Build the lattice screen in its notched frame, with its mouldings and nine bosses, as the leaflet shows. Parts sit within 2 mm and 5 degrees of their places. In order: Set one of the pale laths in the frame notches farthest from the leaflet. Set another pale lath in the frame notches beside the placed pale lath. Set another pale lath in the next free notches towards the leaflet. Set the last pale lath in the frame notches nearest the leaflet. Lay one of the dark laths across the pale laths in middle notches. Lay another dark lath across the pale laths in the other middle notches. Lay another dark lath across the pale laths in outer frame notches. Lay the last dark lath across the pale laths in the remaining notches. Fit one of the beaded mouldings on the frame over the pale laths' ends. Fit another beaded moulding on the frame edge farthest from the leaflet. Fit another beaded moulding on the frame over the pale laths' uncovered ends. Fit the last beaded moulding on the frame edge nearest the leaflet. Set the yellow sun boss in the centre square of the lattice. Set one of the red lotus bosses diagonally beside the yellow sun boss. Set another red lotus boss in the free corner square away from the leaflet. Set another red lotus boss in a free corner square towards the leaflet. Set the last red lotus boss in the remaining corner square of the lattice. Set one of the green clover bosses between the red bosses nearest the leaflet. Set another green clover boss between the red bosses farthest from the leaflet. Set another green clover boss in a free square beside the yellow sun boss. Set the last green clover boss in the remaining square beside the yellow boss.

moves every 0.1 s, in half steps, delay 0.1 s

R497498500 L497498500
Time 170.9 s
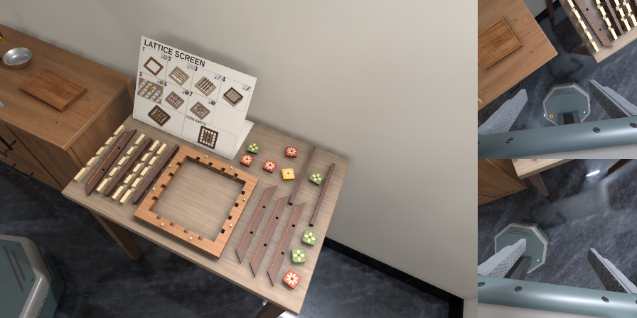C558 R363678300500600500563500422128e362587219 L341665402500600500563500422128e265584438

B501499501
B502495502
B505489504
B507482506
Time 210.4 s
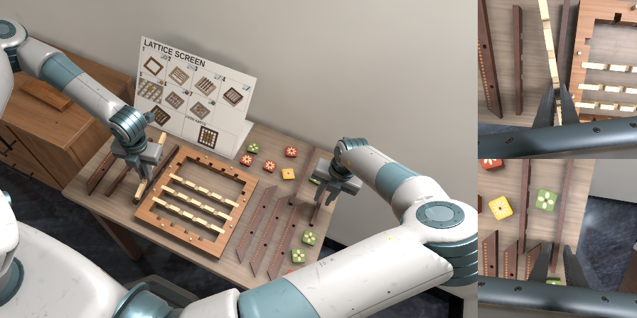C558 R579726357500600500591500458025e581611286 L442723371497600500599503485011e371629406

L632480494499416506500
L632486494501416504500e628500482
L632492494498416504500
L633498496500414503500
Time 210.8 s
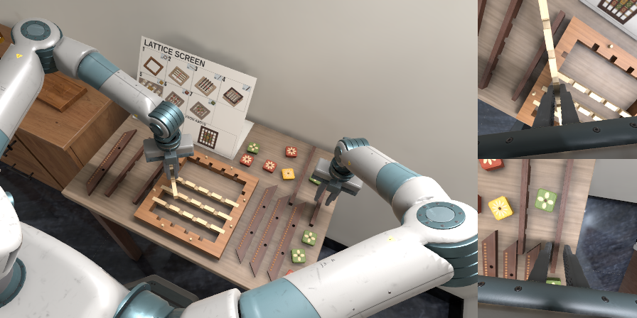C558 R579726357500600500591500458025e581611285 L463719371494600498595507531011e392629404

L633504496497414502500
L630512495497416502500
L623522496497420502500
L610530496498428501500
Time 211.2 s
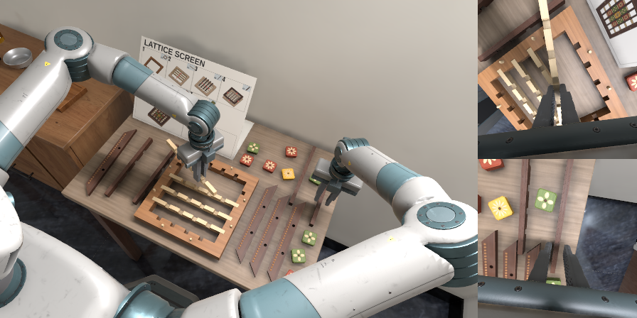C558 R579726357500600500591500458025e581611285 L484720371493600493571510570011e410631400

L582538498500448500500
L550540497499468498500
L522530499
L507516500500494497500
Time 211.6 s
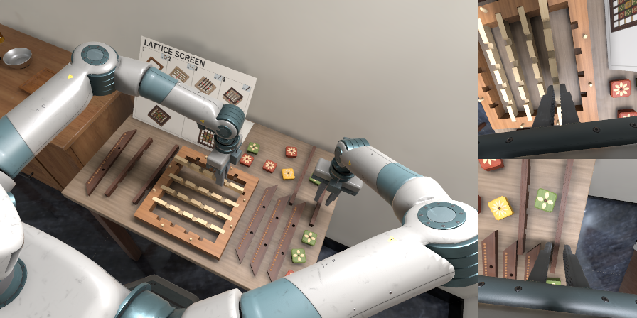C558 R579726357500600500591500458025e581611285 L499725370494599490545512589011e422636395

hold
L497500500
hold
hold
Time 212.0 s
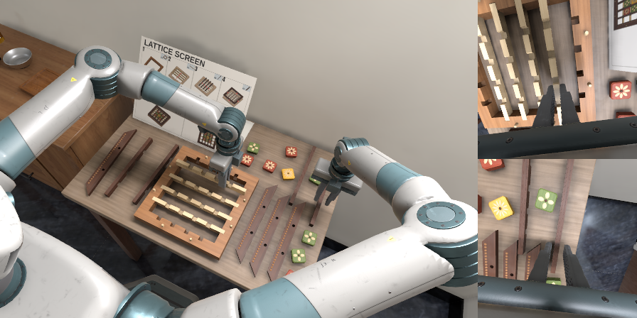C558 R579726357500600500591500458025e581610285 L501728370496599490542511590011e423638395

hold
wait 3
R498504497 L497500500
R499508498 L496504501
R499514498 L494506499
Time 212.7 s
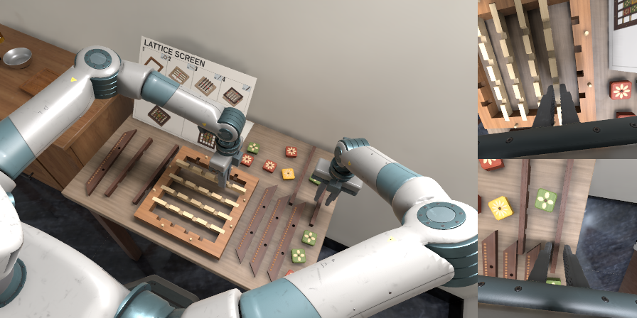C558 R579726357500600500591500458025e581611285 L500728370496599490542511590011e423638395

R497516500 L493506500
R497516500499502498500 L493502500
R497516500 L492502503
R497514500e495504516 L496500505
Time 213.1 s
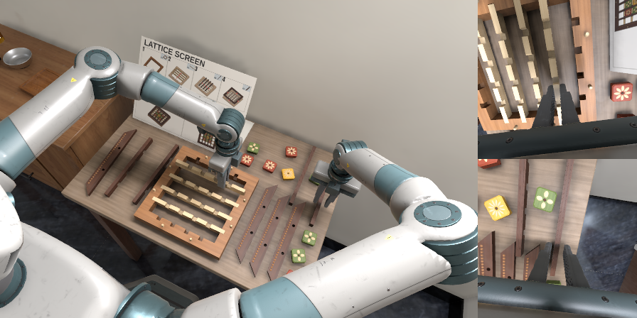C558 R579729357500600500591500458025e581612286 L500729370496599490542511590011e423638395

R499514498502500499500e493500518 L498500507
R497514500e493500518 L499500508500500500500
R499514498e492500519 L500502507
R497514500e491502522 L499502506502500499500
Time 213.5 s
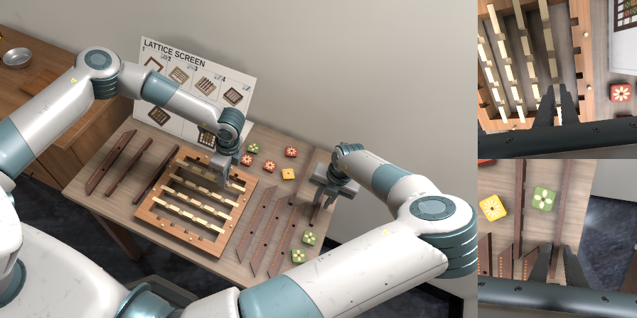C558 R579732357500600500590500457025e580612288 L500729371495599489542512590011e422639395

R499514498e491502522 L500504503503500498500
R497510500e493502518 L498510497511500494500
R499510498e495506516 L497516492517500492500
R497506500e494502515 L497520492517500492500
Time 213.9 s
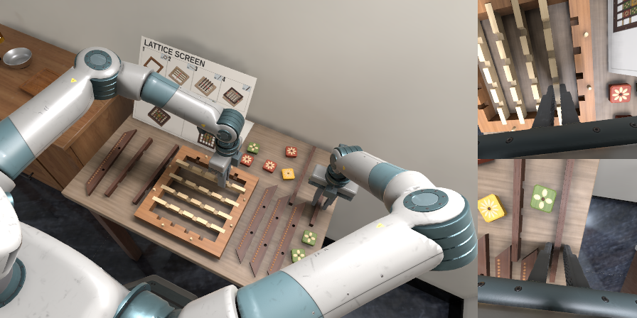C558 R579734357500600500590500457025e579611291 L500730371497600492542509590011e422639395

R497506500e494504515 L497522492512500493500
R496504498e494502515 L496516495
R498504497e495504514
R496502498 L496504498
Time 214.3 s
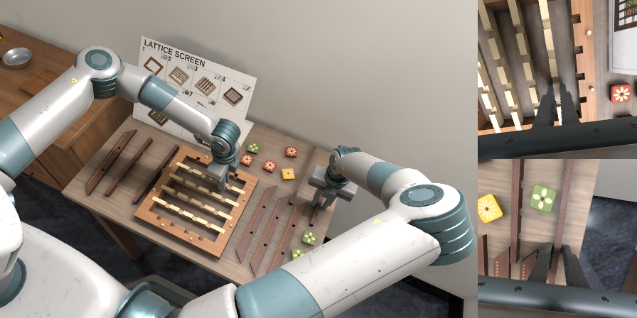C558 R579736357500600500590500457025e578611293 L500733371500600499542500591011e422638395

L496500498500500500500
hold
R499498498500500500475 L496500498500500500514
R499498498
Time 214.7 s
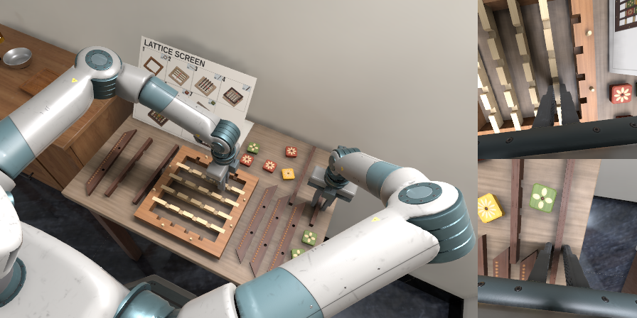C558 R579736357500600500590500457025e578611293 L500734371500600500542500591011e423638395

hold
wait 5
R494498499
hold
hold
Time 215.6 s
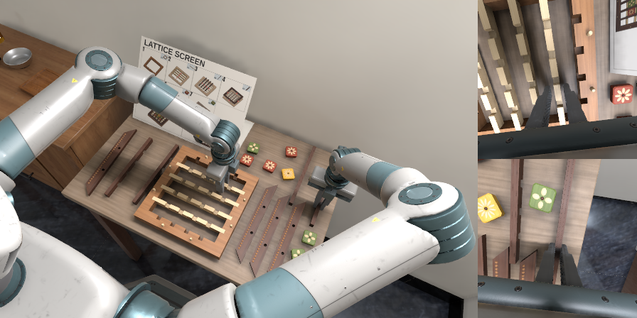C558 R579736357500600500590500457011e578611293 L500734371500600499542501591025e423639395

hold
hold
R497476500 L496472498500502500500
R498452497 L487450500500508500500
R497418482 L450434503500526500500e455452520
